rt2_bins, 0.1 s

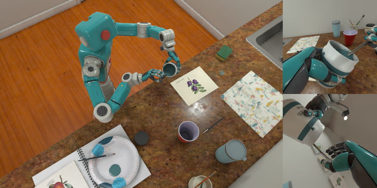R 404 -145 215, 96 -24 -12, 23 49 84, 18, tips 10 18 82, 13 45 83, 3 48 83, -8 46 80, -18 47 72. L 442 -67 182, -20 -64 -74, -95 30 0, 63, tips 8 7 81, 14 -70 82, 2 -68 83, -8 -69 81, -19 -69 67. Camera 391 -631 1028, -7 43 -90, 99 17 0

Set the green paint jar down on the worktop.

0 128 128 128 126 127 126 205 129 133 127 127 125 128 128 127 128 128 128 128 128 128 128 128 128 128 128 128 128 52 128 128 128 128 128 128 128 128 128 128 128 128 128 128 128
